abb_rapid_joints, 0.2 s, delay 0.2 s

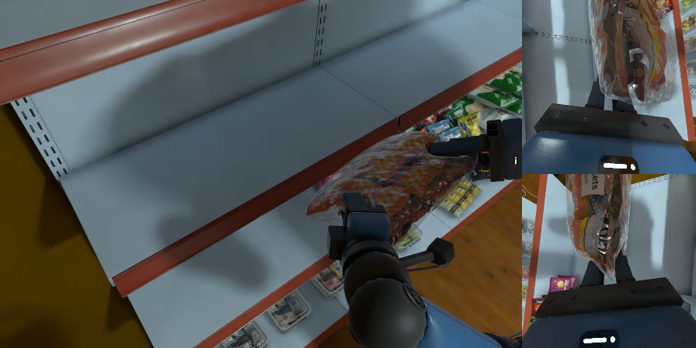R joints -51 -10 144 -13 -67 100, 386 90 572, 73 57 -38, 29 24 93, 23. L joints 53 -5 139 75 -107 42, 396 293 573, 72 -58 -38, -30 23 -93, 18. Torso joints 815. Camera 178 618 1047, 55 -39 -73, -59 -81 -1
T_ROB_R: MoveAbsJ [-50.9,-10.1,143.6,-12.6,-66.8,99.6], vmax, fine, tool0;
T_ROB_R: g_MoveTo 23.0;
T_ROB_L: MoveAbsJ [53.1,-4.9,138.8,75.1,-106.7,41.5], vmax, fine, tool0;
T_ROB_L: g_MoveTo 18.4;
Set_torso [815.4];

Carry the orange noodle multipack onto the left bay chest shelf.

T_ROB_R: MoveAbsJ [-42.3,1.9,131.8,-3.8,-65.6,93.4], vmax, fine, tool0;
T_ROB_R: g_MoveTo 19.7;
T_ROB_L: MoveAbsJ [44.8,6.0,126.3,70.0,-100.5,41.9], vmax, fine, tool0;
T_ROB_L: g_MoveTo 16.8;
